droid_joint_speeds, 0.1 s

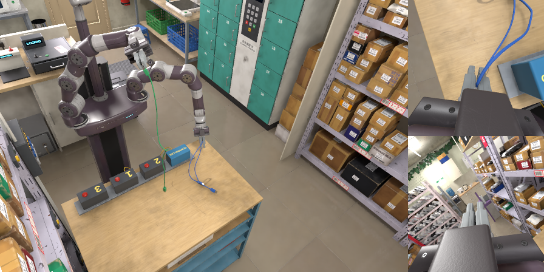R joints -46 14 4 57 95 -71 -84, 527 -11 843, 91 -42 1, -38 -85 -37, 7. L joints 45 60 17 94 -83 -31 8, 437 402 75, 49 -23 -84, -53 -85 -8, 7. Torso joints 872. Base. Camera 1327 -432 1358, -52 49 -70, 65 76 5

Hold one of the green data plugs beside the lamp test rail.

[-0.02, 0.28, -0.19, -0.38, 0.02, -0.07, -0.42, 1.00, 0.32, 0.30, -0.05, -0.10, -0.24, 0.07, 0.24, 1.00, 0.000, 0.000, 0.000, 0.00]
